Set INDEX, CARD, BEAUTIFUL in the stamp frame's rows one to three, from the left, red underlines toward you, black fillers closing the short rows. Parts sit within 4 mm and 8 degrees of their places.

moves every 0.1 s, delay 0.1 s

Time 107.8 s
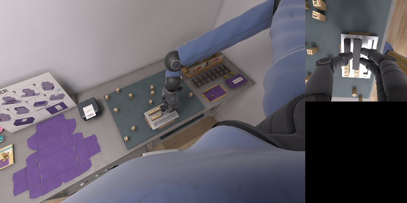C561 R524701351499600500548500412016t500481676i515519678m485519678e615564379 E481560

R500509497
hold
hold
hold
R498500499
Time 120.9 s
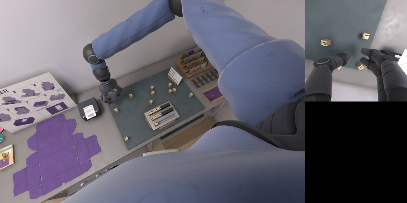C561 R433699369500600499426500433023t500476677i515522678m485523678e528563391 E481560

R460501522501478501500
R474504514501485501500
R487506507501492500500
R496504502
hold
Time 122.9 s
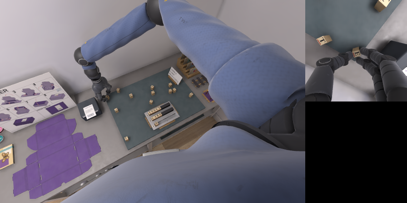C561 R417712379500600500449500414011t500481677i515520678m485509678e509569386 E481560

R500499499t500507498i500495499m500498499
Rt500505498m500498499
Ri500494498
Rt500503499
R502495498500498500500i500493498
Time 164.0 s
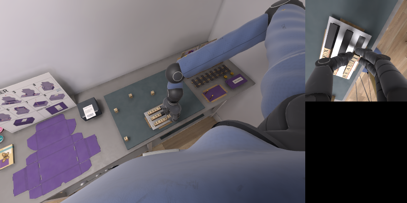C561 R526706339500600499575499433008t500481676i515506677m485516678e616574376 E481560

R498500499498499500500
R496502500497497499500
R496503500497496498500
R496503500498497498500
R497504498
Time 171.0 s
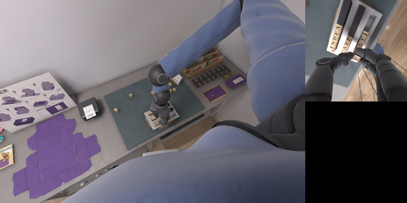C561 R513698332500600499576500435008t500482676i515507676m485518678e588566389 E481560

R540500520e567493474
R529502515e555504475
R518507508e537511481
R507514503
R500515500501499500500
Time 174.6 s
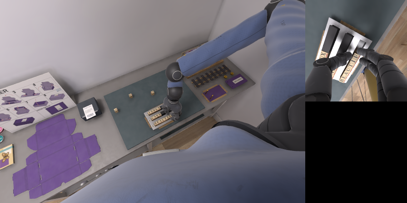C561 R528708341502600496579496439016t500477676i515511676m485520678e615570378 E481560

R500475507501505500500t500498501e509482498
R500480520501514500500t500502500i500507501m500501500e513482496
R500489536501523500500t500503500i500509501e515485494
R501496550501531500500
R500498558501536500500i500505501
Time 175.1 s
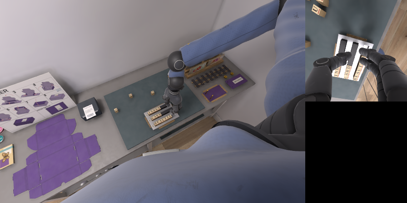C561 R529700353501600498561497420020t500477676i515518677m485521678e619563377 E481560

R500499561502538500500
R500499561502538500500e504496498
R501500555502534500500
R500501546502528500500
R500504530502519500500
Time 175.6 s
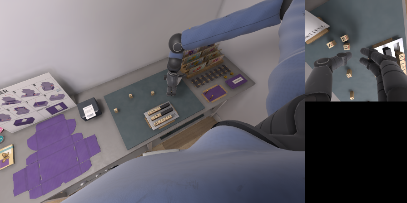C561 R529700385500600499498499400021t500477676i515521678m485521678e622560375 E481560

R499505514501510500500
R499503504501504500500
hold
hold
hold
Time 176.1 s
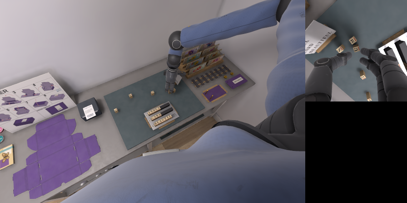C561 R529702392500600499483500401021t500477676i515521678m485521678e621562376 E481560

R500503499
R500508499
R500513498
R500515498
R500515498e499508500
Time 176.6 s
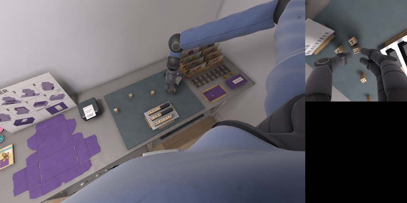C561 R529707392500600499484499401021t500477676i515521678m485521678e620564376 E481560

R500512499t500504500i500496500m500497500e497505501
R499507499t500505500m500496500
R499502499t500505500i500495500
R499501498t500502500i500499500m500496500
Rt500499500i500501500m500496500
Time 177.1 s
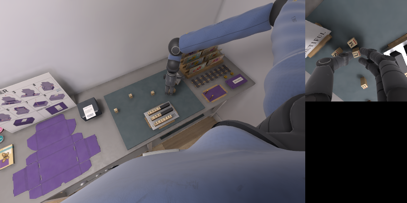C561 R530712392500600500484500401014t500481677i515518678m485517678e618567376 E481560

Rm500496501
Rm500496501
Ri500499500m500495500
R499498499m500494500
Rt500502499m500498499
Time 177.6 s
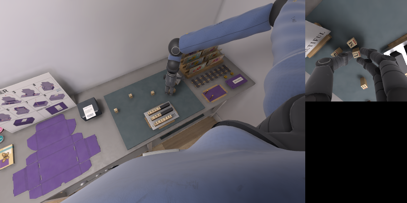C561 R529712391500600500484500401013t500480677i515519678m485511678e618567376 E481560

Rt500505499i500496499m500498499
R500497499t500506498i500495498m500498498
R500493498
R499488497m500498499
R499478495
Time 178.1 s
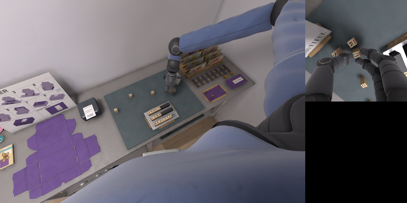C561 R529711391500600500484500401008t500483676i515518678m485508677e619566376 E481560

R499471493
R499474490
R499485488
R498498488
R498508489
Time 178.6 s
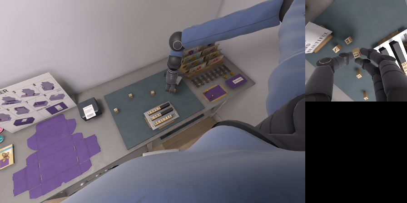C561 R529700387500600500484500401007t500483676i515519678m485507676e622562375 E481560

R498518490e497509501
R498522491e496512501
R499517493e497511500
R500509496e501506499
hold
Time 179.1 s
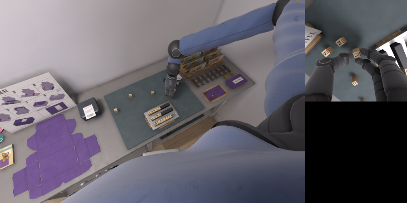C561 R529709383500600500484500401007t500483676i515519678m485507676e620566375 E481560

R500500498
hold
hold
R499500499499500500500
R499502499496500499500
R499503500495500498500
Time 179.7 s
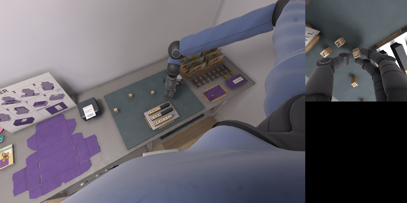C561 R529710383500600499484499401007t500483676i515519678m485507676e620567376 E481560

R499503499
R499503499
R500503498
R499502499
R499498499
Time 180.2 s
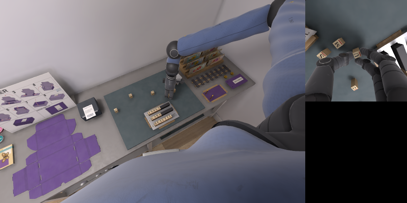C561 R529713383502600494484495401007t500483676i515518678m485507676e617568377 E481560

hold
hold
hold
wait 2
Rt500502500i500497499
Rt500501500i500499500
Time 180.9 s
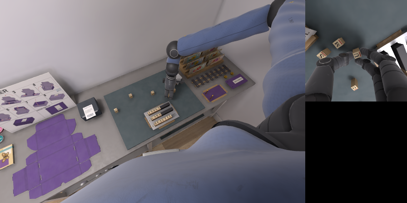C561 R529712383502600495484495401007t500483676i515519678m485507676e617568377 E481560

Rt500499500i500501500m500501500
Rt500498500i500503500m500503500
Rt500496499i500504499m500505500
Rt500495500i500504500m500508501
Rt500497500i500502500m500511501
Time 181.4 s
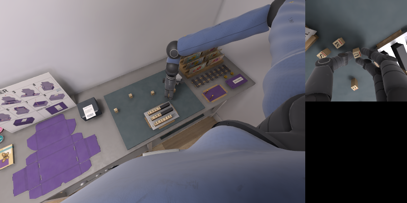C561 R529712383502600495484495401014t500480676i515522678m485510676e617568377 E481560

Ri500499500m500510501
Rt500499501m500507501
R499497499i500499500
R499495499500499500500
R500492498500497500500
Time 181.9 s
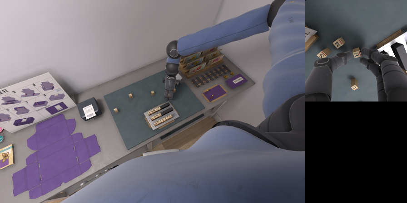C561 R528712383502600495484495401022t500477677i515522678m485521678e617568377 E481560

R501486498501492501500t500499500m500501500
R502477499501482501500
R503475499501473501500
R503483499502467501500e507486498
R504492499502465501500e506490498
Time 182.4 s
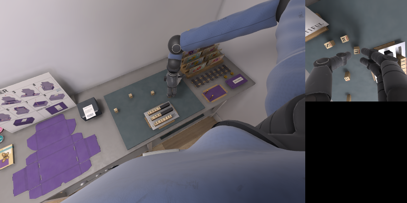C561 R530703383501600497515497401024t500476677i515522678m485522678e620563376 E481560

R503496500502467501500e506492498
R503498499502475501500
R501499499501484501500
R500499498500492500500
hold
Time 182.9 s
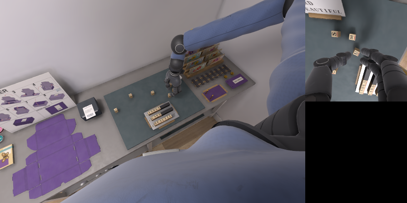C561 R531702383500600500558500419024t500476677i515522678m485522678e622558375 E481560

hold
R499503499501502500500
R500508499501503500500
R500512498500503500500
R499515499500502500500t500505500i500496500m500496500
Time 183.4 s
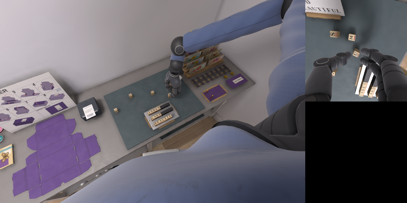C561 R531704383500600500557500418024t500476677i515522678m485522678e622560375 E481560

R499515499t500506500
R499513499t500506500i500496500m500495500
R499507499t500506500i500496500m500495500
R500503499t500501500i500496500m500501500
Ri500496500m500500499
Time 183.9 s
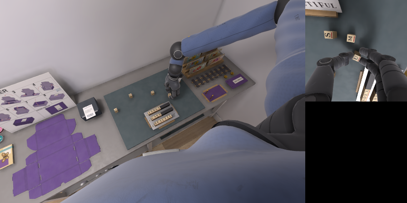C561 R531711383500600500556500417013t500482677i515516678m485519679e620564376 E481560

Ri500495500
Rm500499500
Ri500495500m500501500
Ri500495500
R499498498i500495500
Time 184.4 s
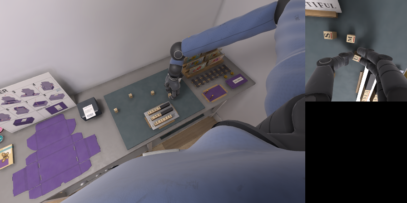C561 R531712383500600500556500417011t500482677i515511678m485520678e620564376 E481560

R499497498t500504499i500500499m500498500
R500494495t500507498i500499499m500495499
R500489490500498500500i500499499e505494498
R501478477500496500500m500494498e507487497
R501469463500493500500
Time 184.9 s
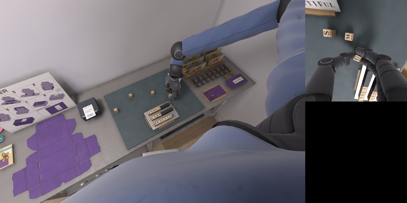C561 R531709380500600500557500418007t500485677i515508677m485520678e621563375 E481560

R502471451500491500500
R502481445500489499500
R503492444499489499500e504503498
R502501448499490500500e501508498
R501511458499492500500
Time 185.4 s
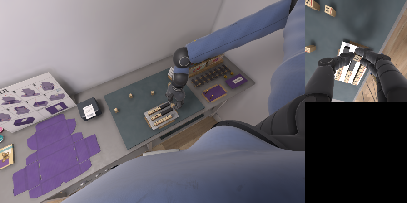C561 R533699354500600500571500429006t500485677i515507677m485520678e625560374 E481560

R500517471499494500500
R500515484
R500509493
R500503498
hold
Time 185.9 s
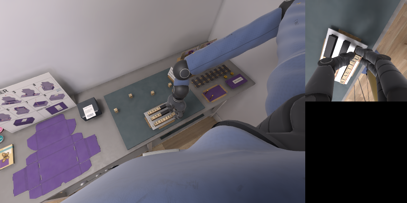C561 R533706343500600500576500435006t500485677i515507677m485520678e623567374 E481560

hold
hold
R498500500499499499500
R497502500498497498500
R495503500497496497500
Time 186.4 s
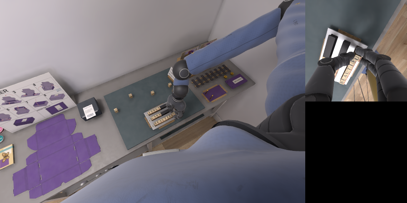C561 R533706344500600499576499436006t500485677i515507677m485520678e623567374 E481560

R496503500497497497500
R498503500
R498504498
R499504497
R499502498
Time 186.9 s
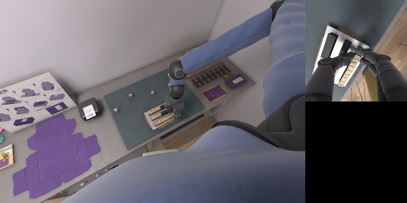C561 R532709344504600495579494438006t500485677i515507677m485520678e618568377 E481560

hold
hold
Rt500502499m500495499
R499499499t500501500m500499500
Rt500499500i500501500m500501500
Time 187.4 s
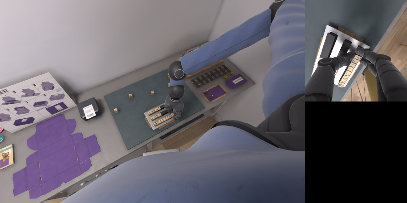C561 R532709344504600495579494438006t500485676i515507677m485520678e617569377 E481560

Rt500497500i500503500m500502500
Rt500496500i500504500m500503499
Rt500494500i500506500m500504499
Rt500492501i500510501
Rt500492501i500509501m500501500
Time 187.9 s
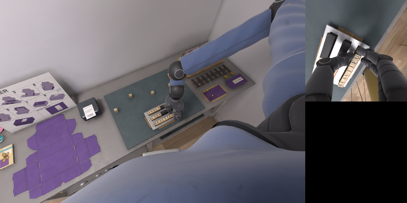C561 R532709344503600495579494438015t500482675i515514677m485525678e617569377 E481560

Rt500492501i500507501m500498500
R498499499t500491502m500495500
R498497500m500496500
R498493500t500491503i500501500
R495487500500499500500t500490503i500502500m500501500e499490502
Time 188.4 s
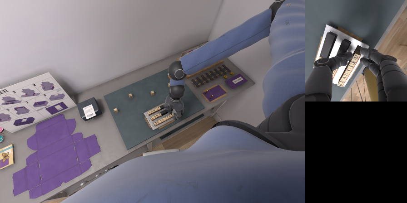C561 R532709343503600495579494438019t500479675i515520678m485522678e617569377 E481560

R486479501500495500500t500490502m500501500
R474475502500489500500
R460481503500481501500t500499500
R447490504500475501500t500505499
R441496504500473501500t500506499e437499522
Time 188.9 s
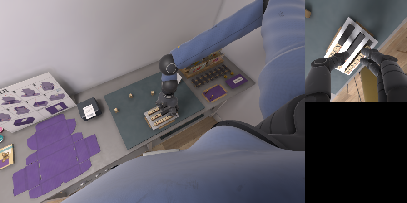C561 R519700345503600496590496456030t500470678i515522678m485522678e607563382 E481560

R438498504500472501500e437499520
R438498504501471502500e439499515
R439498504501471502500t500501500e440499511
R438498504500471502500t500501500e442498508
R439498504500472502500
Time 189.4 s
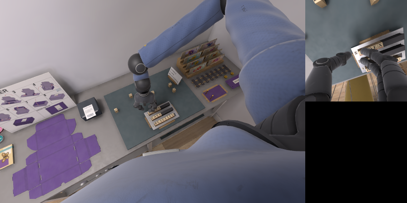C561 R486699348502600498600498509024t500475677i515522678m485522678e572563392 E481560

R439498504501472502500
R438499505501471502500
R439499505501471501500e445494498
R441499504501472501500
R447500503501475501500
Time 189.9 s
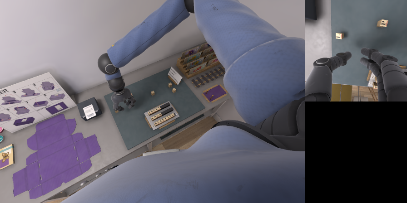C561 R453699351501600499580500559024t500476677i515522678m485522678e540561393 E481560

R458503502501480501500
R472504501501487501500
R487505500501494501500
R496503500
hold
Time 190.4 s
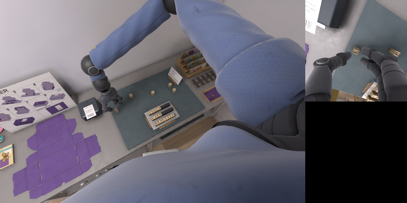C561 R437702353500600500562500578024t500476677i515522678m485522678e522561390 E481560

hold
R499499498500500500500
hold
R499502499
R498506500
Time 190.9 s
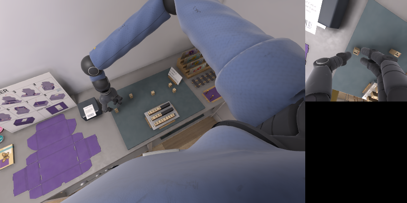C561 R437702353500600500562500578024t500476677i515522678m485522678e522561390 E481560

R498511500
R499515499t500501500i500499500
R499517499t500505500i500495500m500495500
R499515499t500505500
R499510499t500505500i500495500
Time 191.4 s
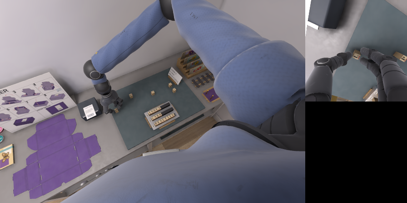C561 R437710353500600500562500578019t500479677i515520678m485520678e520566390 E481560

R499505499t500505500i500495500m500495500
Rt500501500i500495500m500500501
Ri500495500m500500499
Ri500495500m500500499
Ri500495500
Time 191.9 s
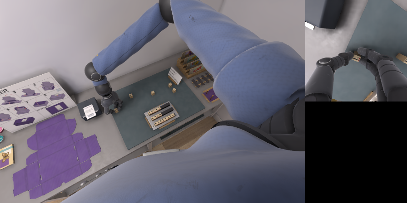C561 R436712353500600500562500578012t500481677i515513678m485519678e520568389 E481560

Ri500495500
R500499499t500504498i500499499m500498499
Rt500506498i500499499m500496499
R502496498500501500500i500499499
R506492498500503500500m500495499
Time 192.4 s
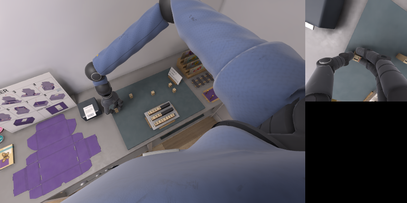C561 R437712353500600500562500578008t500483676i515508677m485519678e520568389 E481560

R518482498500509500500m500494498
R534471497500516500500
R549470496500522501500e550482510
R559478495500526500500e558490508
R565486494500529500500e565496505
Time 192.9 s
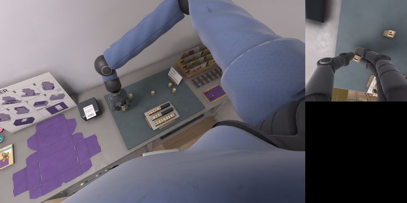C561 R454701352499600501581500559007t500484676i515507677m485519678e535562393 E481560

R565495494500530500500
R564499494500530500500
R565500494500530500500
R565499495500529500500e572501490
R565500494500529500500e571499486
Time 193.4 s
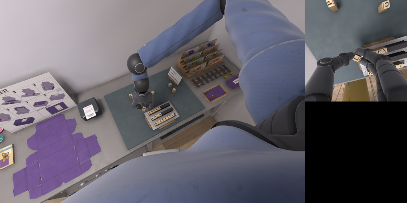C561 R489698349498600501600502507007t500484676i515507677m485519678e571563392 E481560

R564500494500529500500
R562499494500528500500
R562499494500528500500
R560499494500528500500e573498466
R552500495500524500500e563496467
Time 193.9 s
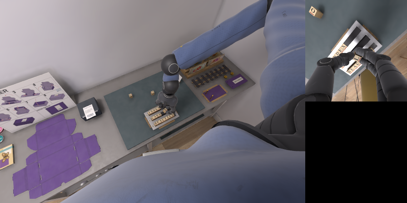C561 R523699347498600502589503454007t500484676i515507677m485519678e610563381 E481560

R537502496500517500500e546498473
R522508498500511500500e528503481
R509514499
R501516499500501499500
R499512499
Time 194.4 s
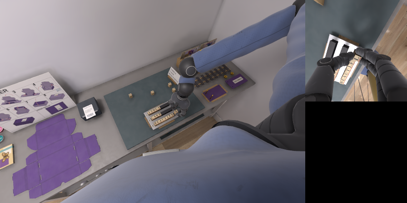C561 R537703346498600503576503435007t500484676i515507677m485519678e630563370 E481560

R499505498
R500501499
hold
hold
hold
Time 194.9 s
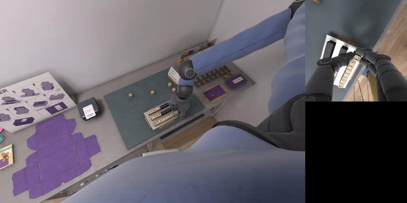C561 R538706346499600502576503435007t500484676i515507677m485519678e629566370 E481560

R497499499499499500500
R495499499497497498500
R494500500495496497500
R495501500496497498500t500503499m500493497
R497501499
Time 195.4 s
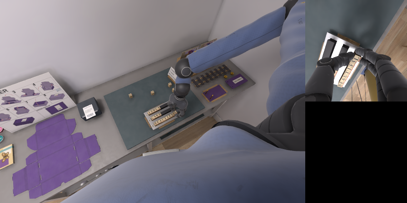C561 R536706346501600497578498438007t500484676i515507677m485519678e625566373 E481560

R500502498
R500504498
R499504498
R499503499
R499502499
